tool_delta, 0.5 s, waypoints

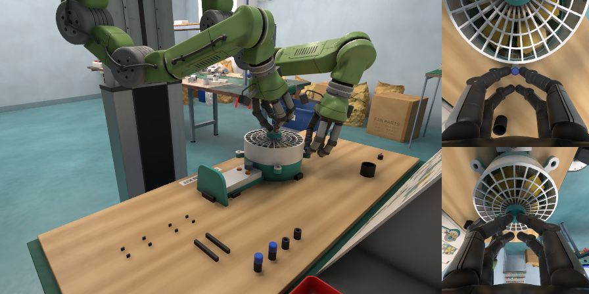R 142 210 696, 31 91 28, -67 0 74, 3, tips 19 -10 146, 18 9 146, -18 10 146, -18 -10 146. L 248 282 687, -26 97 1, 6 0 100, 12, tips 18 13 147, 18 -15 147, -18 -8 147, -18 8 147. Base. Camera 351, -1 37 93, 100 2 0

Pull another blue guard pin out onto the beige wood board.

R502500504500500500505t500498502i500503502m500500500r500500500 L501500496500500500488t500468481i500542473m500539472r500462471 B500500500
